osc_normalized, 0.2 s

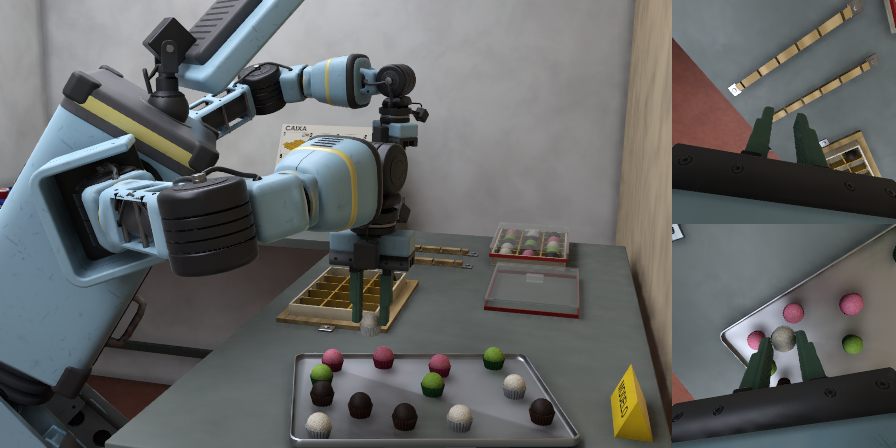R 425 -342 84, -1 0 -100, 91 -41 -1, 28. L 590 304 171, 0 0 -100, 35 -94 0, 25. Base. Camera 221 -1430 458, 14 97 -22, 99 -14 1

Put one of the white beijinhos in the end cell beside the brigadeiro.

[0.047, 0.294, 0.042, 0.000, 0.000, 0.000, 0.53, 0.000, 0.000, 0.000, 0.000, 0.000, 0.000, 0.54, 0.000, 0.000, 0.000]
